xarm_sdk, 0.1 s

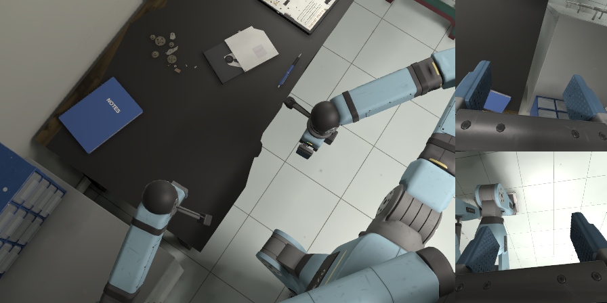R 314 -412 933, 0 0 -100, 4 -100 0, 94. L 512 -25 1010, -2 -3 -100, -4 100 -3, 94. Camera 313 103 2326, 12 -24 -96, -83 -55 4
right.set_servo_cartesian([314.1, -412.3, 932.8, 180.0, 0.0, 2.1])
right.set_gripper_position(850)
left.set_servo_cartesian([512.3, -24.7, 1010.1, -178.5, -1.4, -178.0])
left.set_gripper_position(850)

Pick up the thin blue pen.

right.set_servo_cartesian([329.4, -433.4, 922.8, 180.0, 0.0, 9.6])
left.set_servo_cartesian([520.1, -55.0, 1015.0, -173.5, -6.5, -170.3])
